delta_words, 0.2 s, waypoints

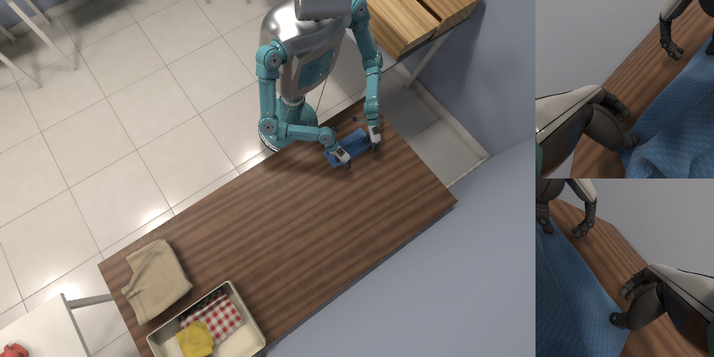R 402 1466 531, 16 98 -15, 73 -21 -65, 36, tips 15 21 124, 21 72 126, 4 73 125. L 561 1466 630, 7 98 -20, -34 21 92, 36, tips 15 -22 124, 21 -72 125, 4 -73 125. Base. Camera 1487, 0 96 29, 100 0 0

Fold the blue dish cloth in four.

R down 2 open 3t500497500i500500500m500500500 L down 3 away 1 tipaway 0 open 4t501504500i500500500m500501501 B495500500
